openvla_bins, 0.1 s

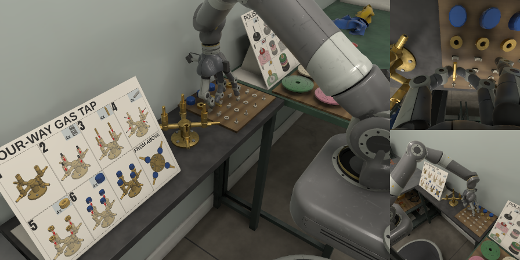R 67 -103 1224, 9 84 54, 62 -46 63, 4, tips 0 -16 175, 30 98 175, 0 12 176, -30 95 176. Base. Camera 727, 0 -79 -61

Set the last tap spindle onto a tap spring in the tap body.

128 125 126 128 128 128 0 128 128 128 128 128 128 128 128 128 128 128 128 128 128 128
